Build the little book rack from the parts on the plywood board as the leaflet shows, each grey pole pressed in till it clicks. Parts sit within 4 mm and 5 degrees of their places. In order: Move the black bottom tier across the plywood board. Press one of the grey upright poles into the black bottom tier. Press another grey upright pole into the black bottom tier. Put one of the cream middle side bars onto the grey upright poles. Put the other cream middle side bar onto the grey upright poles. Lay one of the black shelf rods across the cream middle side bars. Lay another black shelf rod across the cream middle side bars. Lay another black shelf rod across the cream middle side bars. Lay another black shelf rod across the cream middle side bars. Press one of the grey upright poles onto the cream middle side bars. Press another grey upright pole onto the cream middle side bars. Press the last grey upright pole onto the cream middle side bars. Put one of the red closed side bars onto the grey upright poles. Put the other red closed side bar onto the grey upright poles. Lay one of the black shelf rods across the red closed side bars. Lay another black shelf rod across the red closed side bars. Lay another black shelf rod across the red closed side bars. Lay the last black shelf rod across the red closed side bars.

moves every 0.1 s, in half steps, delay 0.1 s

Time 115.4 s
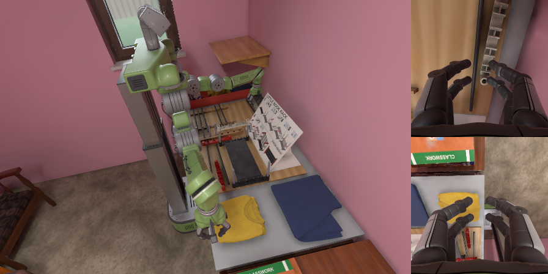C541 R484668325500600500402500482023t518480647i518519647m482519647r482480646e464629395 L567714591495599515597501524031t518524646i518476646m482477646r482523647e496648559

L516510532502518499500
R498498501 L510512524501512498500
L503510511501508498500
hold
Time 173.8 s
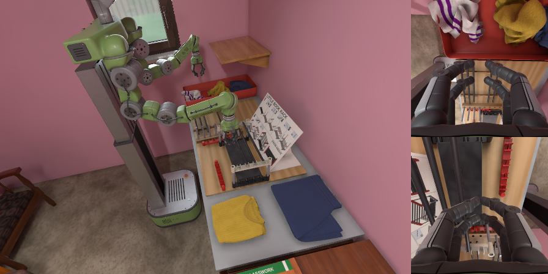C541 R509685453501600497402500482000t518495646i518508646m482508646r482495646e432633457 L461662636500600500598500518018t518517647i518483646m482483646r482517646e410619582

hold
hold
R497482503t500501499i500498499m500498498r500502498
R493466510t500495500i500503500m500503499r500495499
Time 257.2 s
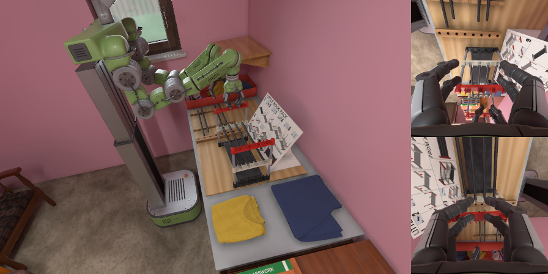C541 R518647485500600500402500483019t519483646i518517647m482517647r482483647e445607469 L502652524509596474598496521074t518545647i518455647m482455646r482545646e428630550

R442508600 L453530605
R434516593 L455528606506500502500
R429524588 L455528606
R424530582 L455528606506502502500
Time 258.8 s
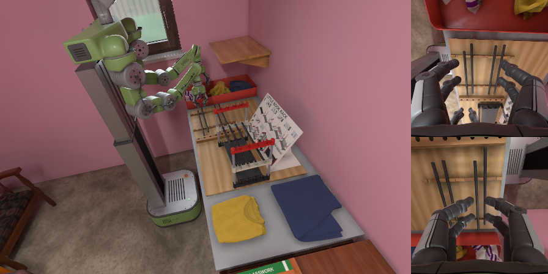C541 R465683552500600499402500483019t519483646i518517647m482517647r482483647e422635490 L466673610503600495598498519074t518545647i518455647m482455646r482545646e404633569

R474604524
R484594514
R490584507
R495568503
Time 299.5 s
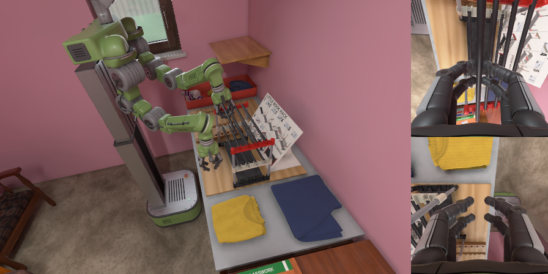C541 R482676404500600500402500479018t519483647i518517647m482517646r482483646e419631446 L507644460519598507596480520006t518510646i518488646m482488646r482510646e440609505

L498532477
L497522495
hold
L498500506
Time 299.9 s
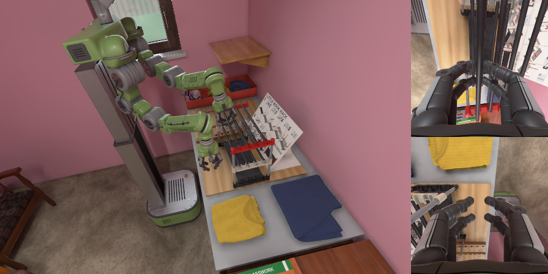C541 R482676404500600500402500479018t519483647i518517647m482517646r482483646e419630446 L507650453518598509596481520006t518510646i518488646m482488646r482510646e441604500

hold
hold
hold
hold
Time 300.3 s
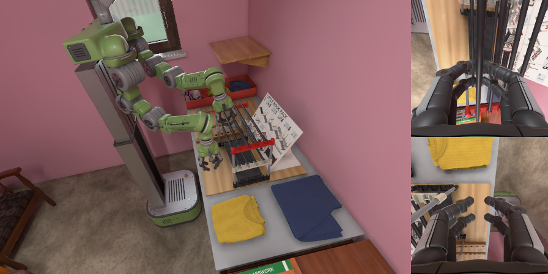C541 R482676404500600500402500479018t519483647i518517647m482517646r482483646e419630446 L507650453518598508596481520006t518510646i518488646m482488646r482510646e441604500

hold
L496496505r500483492
hold
hold
L495498503
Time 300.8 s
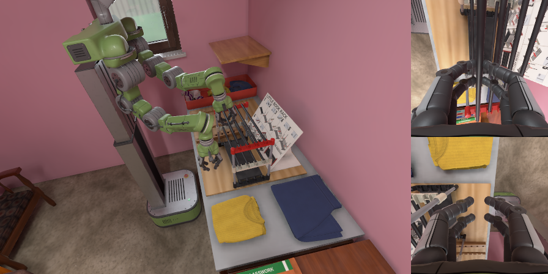C541 R482676404500600500402500479018t519483647i518517647m482517646r482483646e419630446 L507650453518598508596481520006t518510646i518488646m482488646r482510646e441605500

L497502503
L501508504499498502500
L502510507499498504500
L500512506
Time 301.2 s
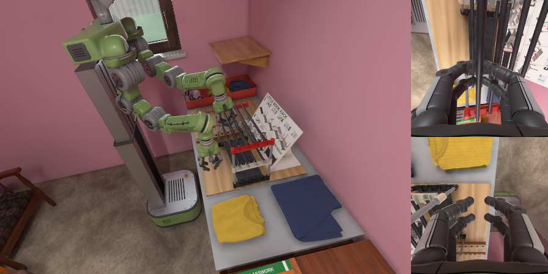C541 R482676404500600500402500479018t519483647i518517647m482517646r482483646e419630446 L508651453517598508596482521006t518510646i518488646m482488646r482510646e441604500

L499512504
L498512501
L497508497
L495506495
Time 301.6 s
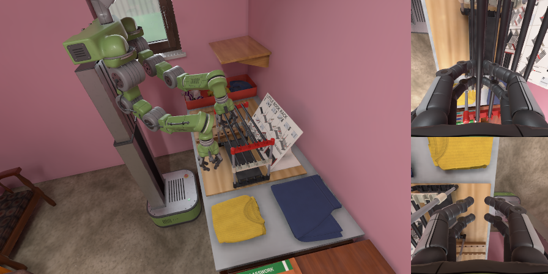C541 R482676404500600500402500479018t519483647i518517647m482517646r482483646e419630446 L508654454516598508596482521006t518510646i518488646m482488646r482510646e442604501

L497504497498500499500
L498506501
L497508503496500499500
L496510505494500498500
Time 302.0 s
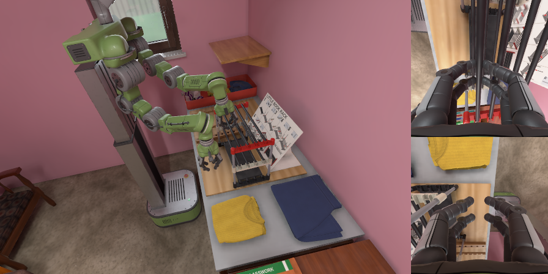C541 R482676404500600500402500479018t519483647i518517647m482517646r482483646e419630446 L508656452516598507596483521006t518510646i518488646m482488646r482510646e442604500

L496508507494500498500
hold
L495500503
hold
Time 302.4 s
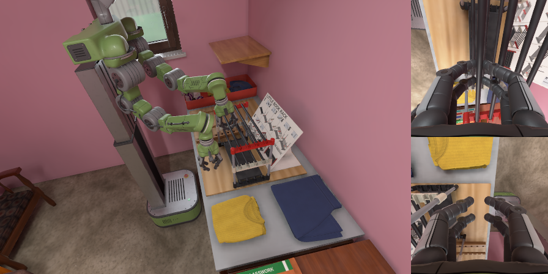C541 R482676404500600500402500479018t519483647i518517647m482517646r482483646e419630446 L508657453517598504596482522006t518511646i518489646m482488646r482510646e441608502

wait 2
Lt500491496i500514494m500514494r500487495
Lt500497498i500505498m500505498r500495498
L495496503t500501500i500499500m500499500r500501500
L495492503t500501500r500501500
L493472502501498498500t500501500i500498500m500498500r500501500
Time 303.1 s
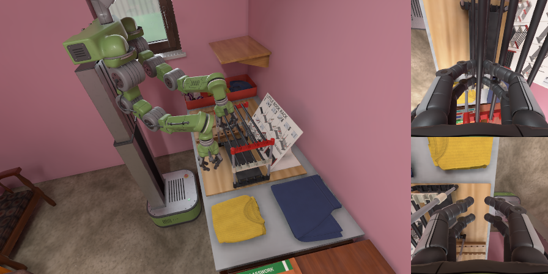C541 R482676404500600500402500479018t519483647i518517647m482517646r482483646e419630446 L508658453517598504596483522008t518512646i518488646m482487646r482512646e441608502

L491452508t500502500i500498500m500498500r500501500
L491444533t500505500i500494500m500494500r500506500
L494450563501498502500t500511500i500489500m500489500r500512500
L497460589500498506500t500515500i500484500m500484500r500517500
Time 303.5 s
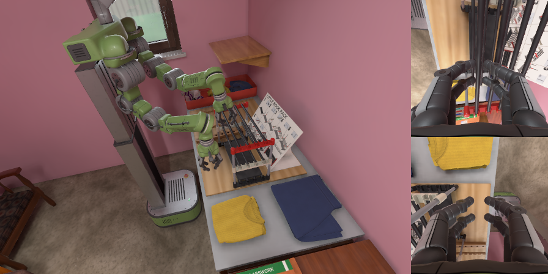C541 R482676404500600500402500479018t519483647i518517647m482517646r482483646e419630446 L507650455518598505596482522014t518515646i518485646m482484646r482514647e441608503

L500466602500500508500t500518500i500482500m500481500r500519500
L500476608500500508500t500514500i500485500r500515500
L500478608500500508500m500492500
L498482608500500508500
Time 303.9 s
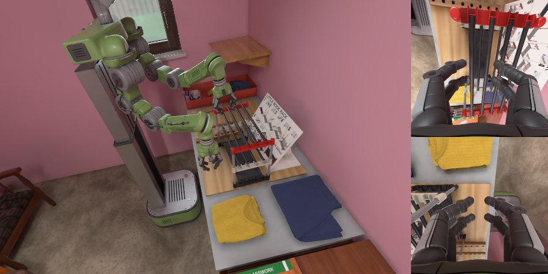C541 R482676404500600500402500479018t519483647i518517647m482517646r482483646e419630446 L507643474514599504596486523052t518535646i518466646m482465646r482534647e441612513

L500482608500500508500
L502484609500500508500
L504486609500500508500
L507486608500500508500
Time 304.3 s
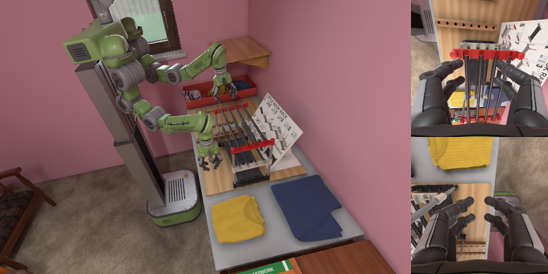C541 R482676404500600500402500479018t519483647i518517647m482517646r482483646e419630446 L508639496509600502597491523059t518538646i518462646m482463646r482538647e440610526

L506486604500500506500
L505488593500500506500
L503490578500500506500
L501490561
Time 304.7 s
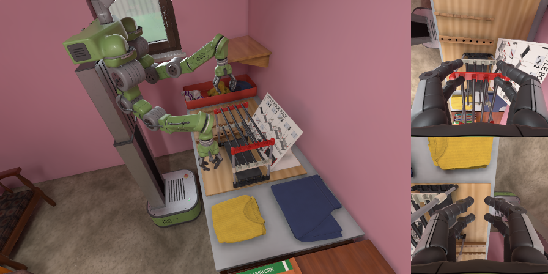C541 R482676404500600500402500479018t519483647i518517647m482517646r482483646e419630446 L509637517504600501597496523059t518538646i518462646m482463646r482538647e439605537

L502492544499500502500
L499494525
hold
hold
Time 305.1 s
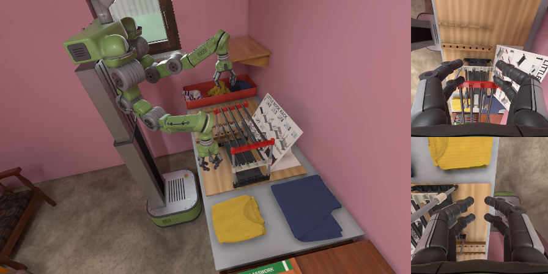C541 R482676404500600500402500479018t519483647i518517647m482517646r482483646e419631446 L510636526502600501597498523059t518538646i518462646m482463646r482538647e439602542

L498500501
R496498499t500497500i500503500m500503500r500497500
R495498482t500491500i500508500m500509500r500491500
R491498460t500486500i500514500m500514500r500486500
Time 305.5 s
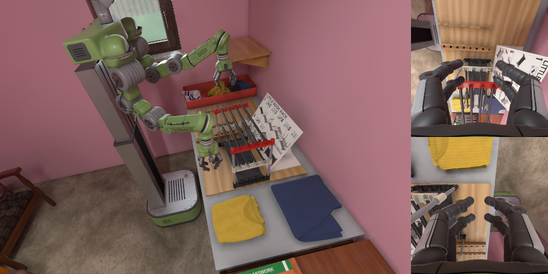C541 R482676404500600500402500479020t519482647i518518647m482517646r482483646e419630446 L510636526502600501597498523059t518538646i518462646m482463646r482538647e439602542

R487500438t500484500i500517500m500517500r500483500
R482500424t500488500i500514500m500514500r500486500
R483498422
R484496431
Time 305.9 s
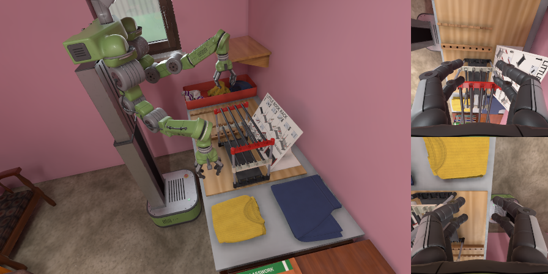C541 R480676392500600500402500479053t519465647i518534647m482534646r482466646e422629440 L510636526502600501597498523059t518538646i518462646m482463646r482538647e439602542

R486498446
R488498461
R493498481
R497496495
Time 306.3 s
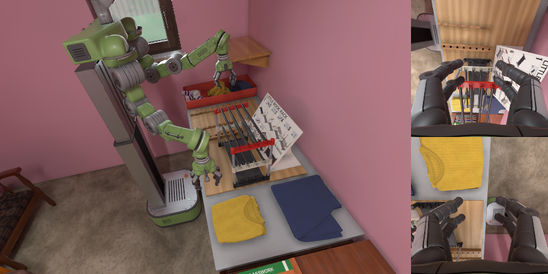C541 R477676379500600500402500479059t519463647i518538647m482538646r482462646e424628434 L510636526502600501597498523059t518538646i518462646m482463646r482538647e439602542

R498496501
hold
hold
hold
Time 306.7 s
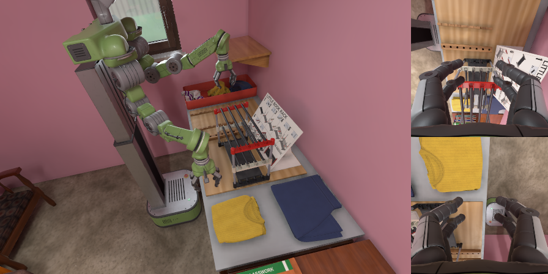C541 R477676379500600500402500479059t519463647i518538647m482538646r482462646e424628433 L510636526502600501597498523059t518538646i518462646m482463646r482538647e439602542

hold
hold
hold
hold
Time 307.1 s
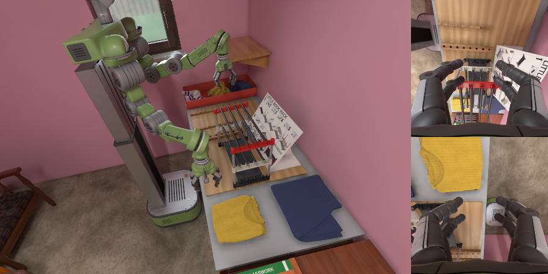C541 R477676379500600500402500479059t519463647i518538647m482538646r482462646e424628433 L510636526502600501597498523059t518538646i518462646m482463646r482538647e439602542

hold
hold
hold
hold
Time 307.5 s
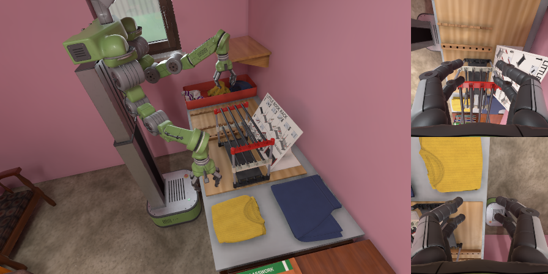C541 R477676379500600500402500479059t519463647i518538647m482538646r482462646e424628433 L510636526502600501597498523059t518538646i518462646m482463646r482538647e439602542

done
